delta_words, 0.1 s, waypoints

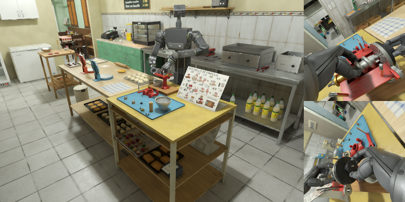R 32 596 1991, 62 0 -78, -66 54 -52, 24, tips 5 22 103, 21 58 105, 5 58 105, -9 36 47, -18 35 43. L 99 582 1904, -17 97 20, 78 1 63, 25, tips 13 -21 104, 21 -57 107, 6 -61 106, -8 -34 52, -18 -33 47. Base. Camera 765, -1 42 91, 100 3 0

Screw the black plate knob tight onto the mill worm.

R right 0 tipaway 3 tipright 3 close 14t515532487i496483494m499485494r500500500l500500500 L right 1 down 1 away 1 tipaway 0 close 15t504486497i497514496m500511496r500500500l500500500 B500499500
